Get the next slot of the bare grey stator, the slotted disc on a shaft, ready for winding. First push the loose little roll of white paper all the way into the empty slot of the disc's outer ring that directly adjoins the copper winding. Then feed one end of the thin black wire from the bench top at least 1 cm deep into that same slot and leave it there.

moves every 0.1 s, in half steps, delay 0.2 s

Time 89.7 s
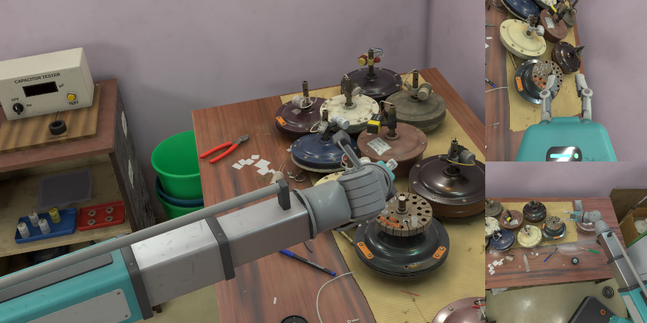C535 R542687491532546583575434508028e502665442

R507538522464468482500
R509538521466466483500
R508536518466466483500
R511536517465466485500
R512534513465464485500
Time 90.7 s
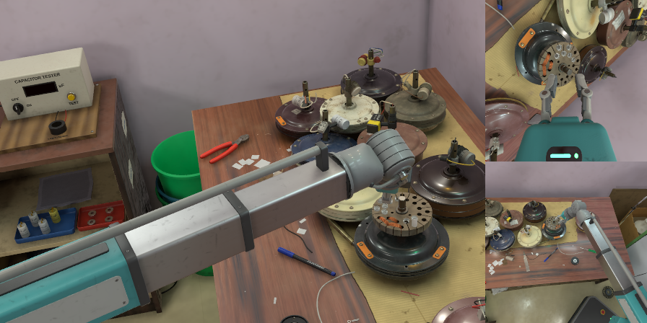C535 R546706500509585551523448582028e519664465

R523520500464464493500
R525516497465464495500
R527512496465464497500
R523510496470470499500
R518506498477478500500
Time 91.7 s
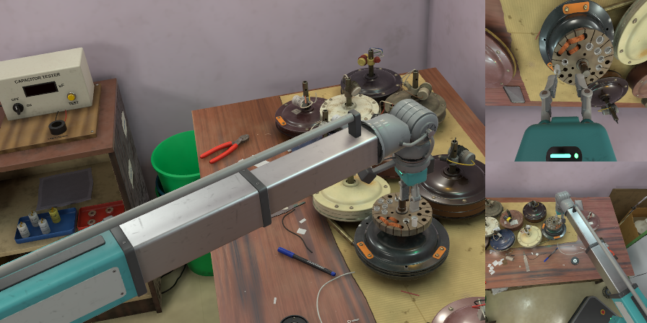C535 R556713500500600504470496595028e534665486

hold
hold
R502498501
R504498501499500502500
hold
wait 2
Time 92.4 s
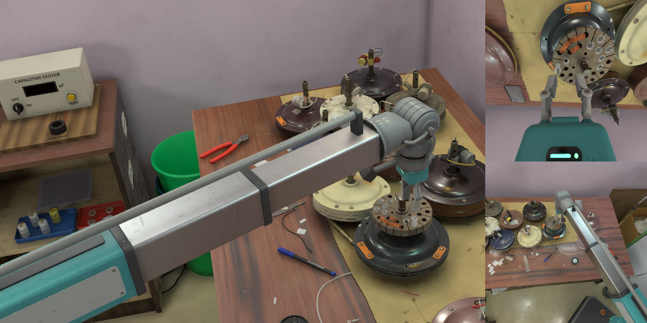C535 R557713500499600503470497595028e534664486

R500500500
hold
R500504500
R500516500e499516502
R500526500e500526500
R500526500e500526500
hold
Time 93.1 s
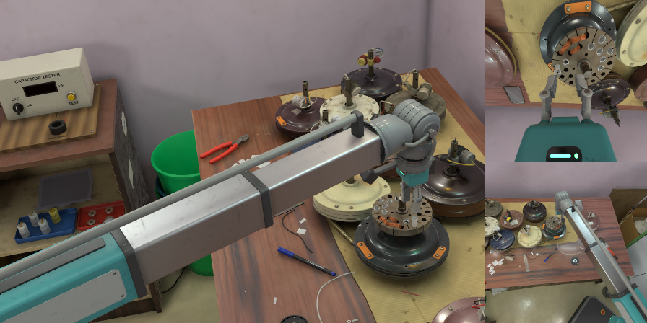C535 R557715500499600503470497595028e535666486

hold
hold
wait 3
R499500502
R499500504
R498500506
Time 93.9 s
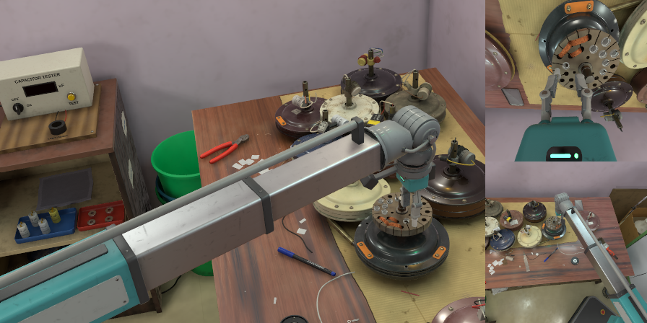C535 R557718500499600503470497595028e535669486

R498500506
hold
hold
hold
hold
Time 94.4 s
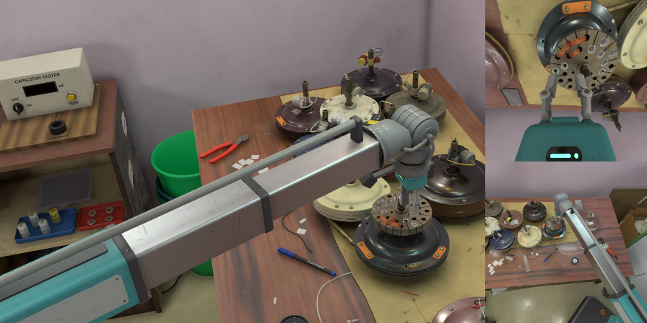C535 R557718501499600503470497595028e534669487

hold
hold
R501500498
hold
R501500498
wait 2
R500504500
R500516500e500516500
R500526500e500526500
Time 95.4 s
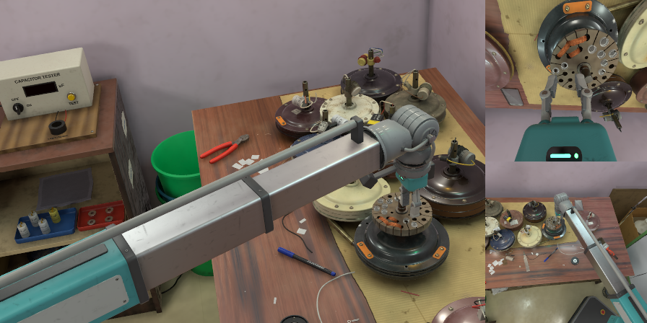C535 R557718501499600503470497595028e535669487

R500528500e500528500
R500516500e500518500
hold
hold
hold
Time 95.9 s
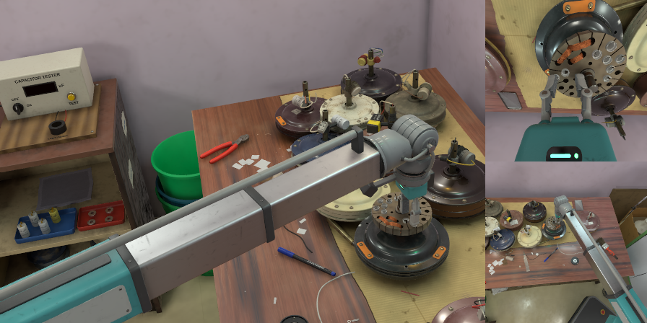C535 R557723501499600504470496595028e535674487

hold
hold
R500500500
R500502500
R500504500
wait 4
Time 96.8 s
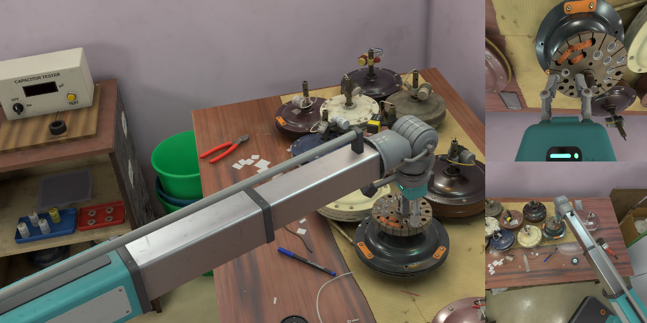C535 R557723500499600503470497595027e535675487

hold
hold
hold
hold
R499498502
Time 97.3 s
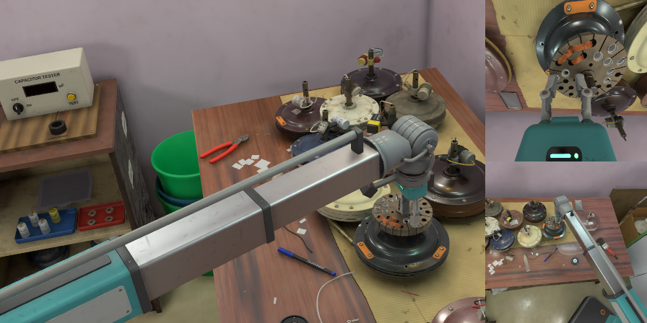C535 R557723500499600503470497595027e535675487

R499494502
R499490502
hold
hold
hold
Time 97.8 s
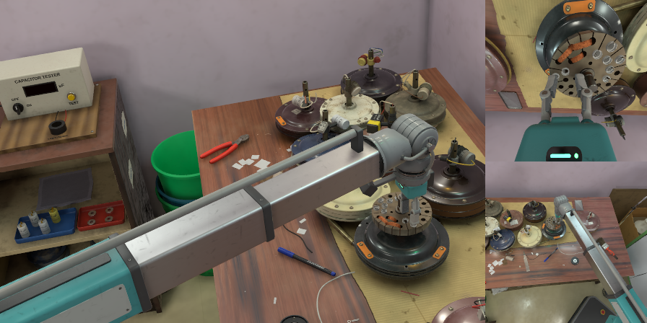C535 R557722501499600503470497595028e534674487

R501500498
R501500496
hold
hold
hold
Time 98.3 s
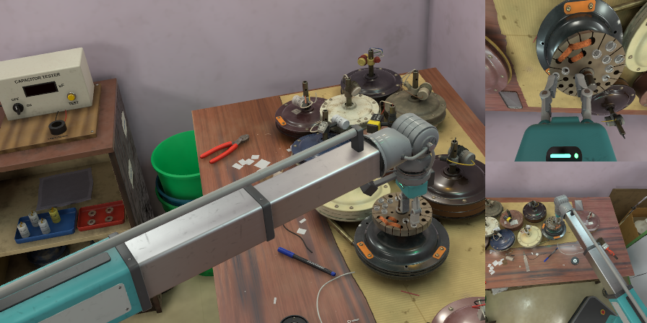C535 R557722500499600503470497595028e535673487

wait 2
R500496500
R500484500e502484501
R500466500e502468501
R500454500e500458500
R500450500e500454500
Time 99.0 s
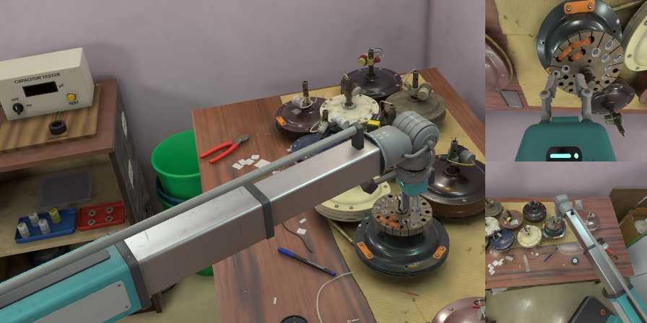C535 R557720500499600503470497595028e535672487

R500456500e500456500
R500468500e500470500
hold
hold
hold
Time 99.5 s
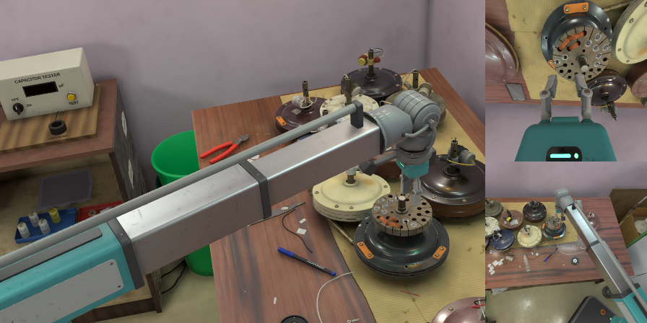C535 R557709500499600503470497595028e535661487

hold
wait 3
R488500498502512501487
R474500496504526501500
R459498495505540504500
R453498495505548504500
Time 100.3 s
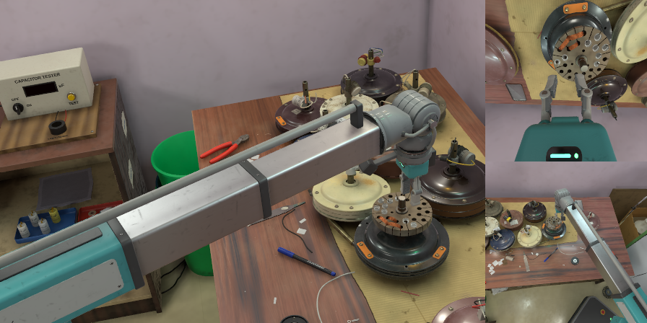C535 R556710500499600504473496596027e534661486

R449500493506552507500
R448498495506552507500
R448498495506552507500
R448498495506552507500
R449498493505552508500
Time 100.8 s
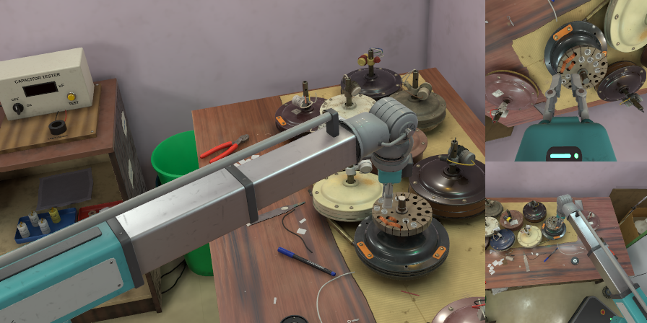C535 R544709499498600509516491598015e523661482

R448498497505552510500
R444498506506552511500
R438498521506552511500
R432498549504548512500
R423498578503544514500
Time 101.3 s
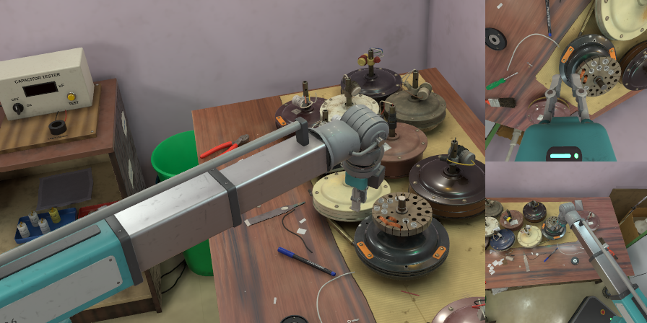C535 R530709498496599516560489579015e509661478

R420496596503538514500
R426496598504532512500
R440496584502526511500
R454496564501518509500
R471498542502512507500
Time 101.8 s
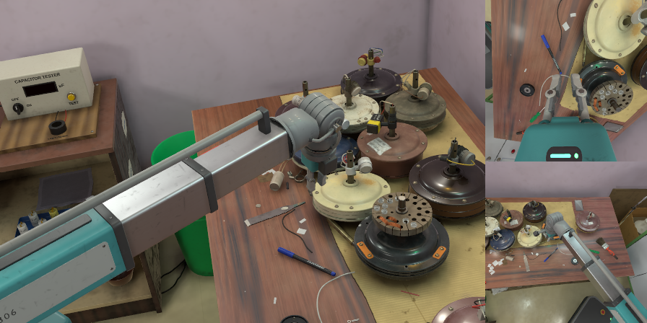C535 R510708518492597522586496550015e493661493

R481498527
R491500514501504503500
hold
R503500499500500500500
hold
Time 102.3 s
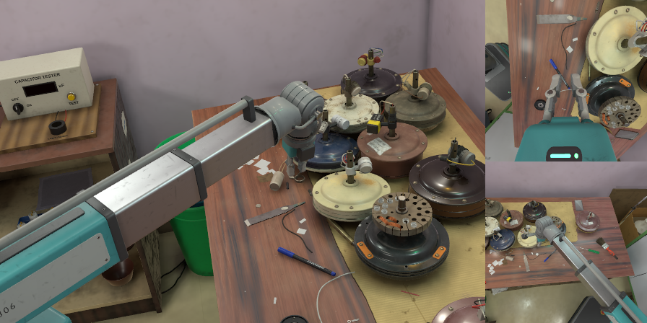C535 R502708529489597523591500540015e488661502

hold
R500506500e498506499
R500518500e498518499
R500532500e498532499
R500544500e498540499
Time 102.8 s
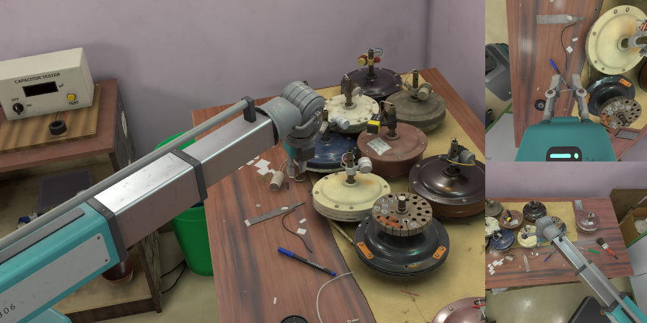C535 R502708529489597523591500540015e488661502

R500554500e497544501
R500558500e497546503
R500558500e497544501
R501556498e498544499
R501558498e498544499
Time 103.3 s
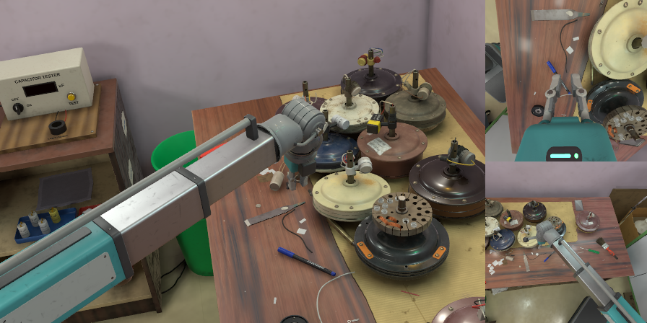C535 R502719529490597523591500540015e488672502

R500556500e498544499
R500556500e498544499
R500556500e498544499
R500554500e498544499
R500556500e498544499
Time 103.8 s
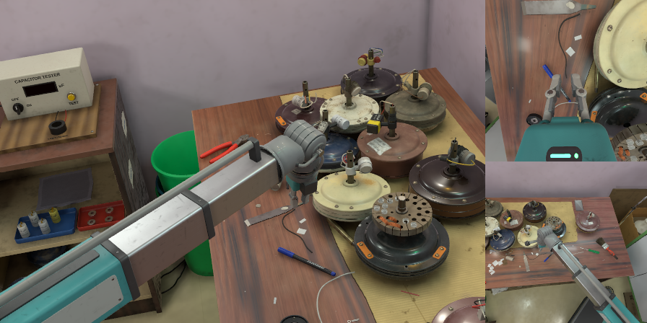C535 R502732529490597522591500540015e488685502

R500556500e498544499
R500550500e499544497
R500538500e500540496
R501522498e500524496
hold
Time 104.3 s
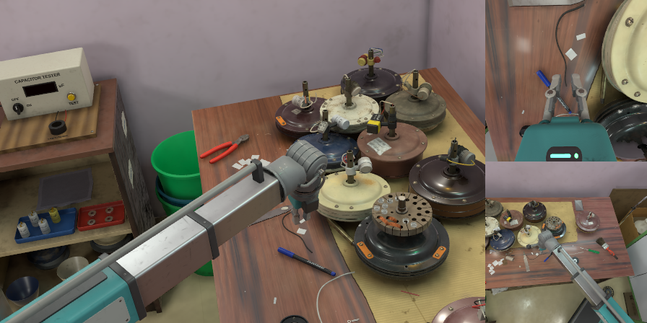C535 R502744529490597523591500540015e488697502

R498498499
hold
hold
hold
hold
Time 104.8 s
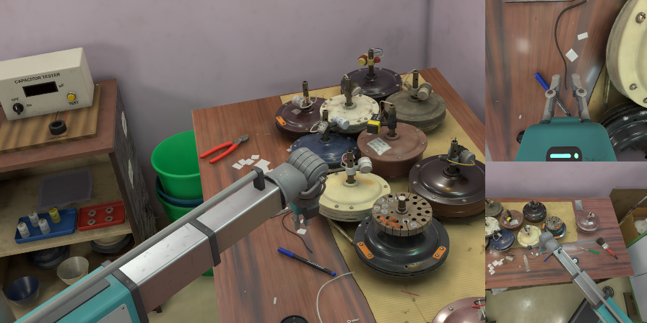C535 R502747529489597523591500540015e488700501

hold
hold
R500500500500506500500
R500500500500512500500
R500500500501512498500
R500500500501508498500
R500500500500504500500
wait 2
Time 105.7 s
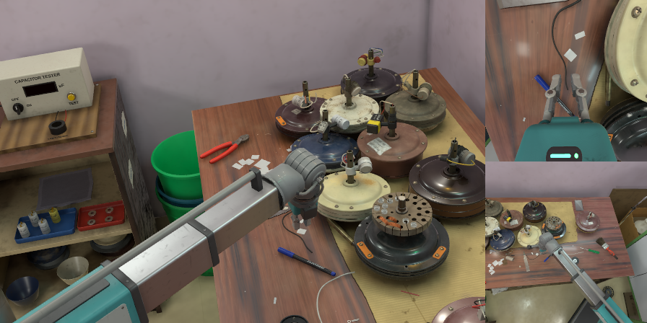C535 R502747529492597524594499533015e487700501

R501504498
R501518498e501518498
R500534500e501534498
R500546500e500542500
R500546500e500546500
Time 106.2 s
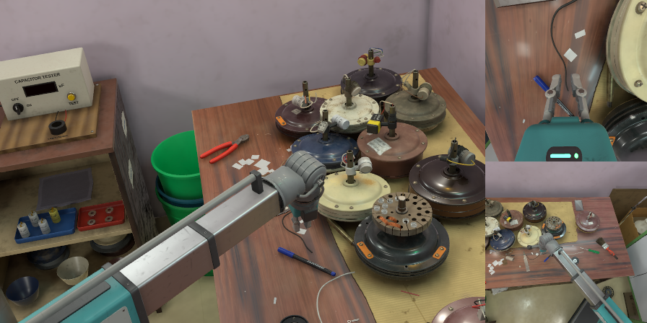C535 R502750529492597524594500533015e487701501

R500538500e501538498
R500520500e501520498
hold
hold
hold
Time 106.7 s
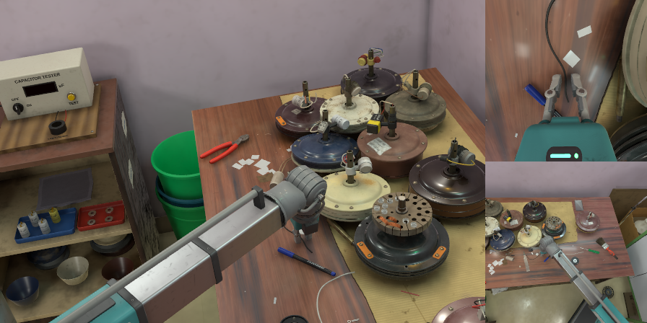C535 R502758529492597525594499533015e487711501

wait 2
R500502500500500500492
R500502500500500500492
R500502500500500500492
R502502501500500500488
hold
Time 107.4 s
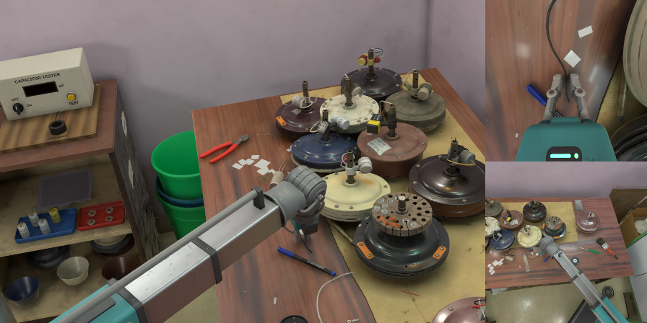C535 R502758529492597525594500533008e487711501

hold
hold
hold
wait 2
R504496501
R504484501e501482503
